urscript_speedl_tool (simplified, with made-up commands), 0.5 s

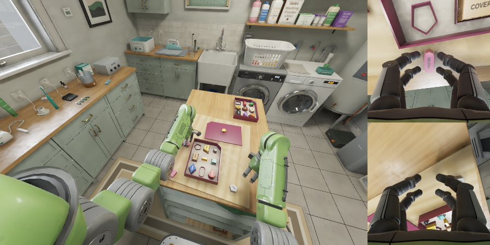R 341 660 310, 1 100 1, -73 1 -68, 29, tips 19 -22 146, 18 22 147, -18 22 146, -18 -23 146. L 18 711 545, 0 100 0, -46 0 -89, 33, tips 18 24 147, 18 -25 147, -18 -25 147, -18 25 147. Base. Head 15 45. Camera 747, 0 70 72, 100 0 0

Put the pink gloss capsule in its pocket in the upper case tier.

right: speedl(in_tool([0.000, 0.000, 0.000, 0.00, 0.00, 0.00]), a=5)
right: rq_move(197)
right: set_thumb([0.000, 0.000, 0.000])
right: set_index([0.000, 0.000, 0.000])
right: set_middle([0.000, 0.000, 0.000])
right: set_ring([0.000, 0.000, 0.000])
left: speedl(in_tool([0.001, 0.001, 0.003, 0.00, 0.00, 0.00]), a=5)
left: rq_move(211)
left: set_thumb([0.000, -0.013, 0.000])
left: set_index([0.000, 0.012, 0.001])
left: set_middle([0.000, 0.010, 0.000])
left: set_ring([0.000, -0.010, 0.000])
set_base([0.000, 0.000, 0.000])
set_head([0.00, 0.00])
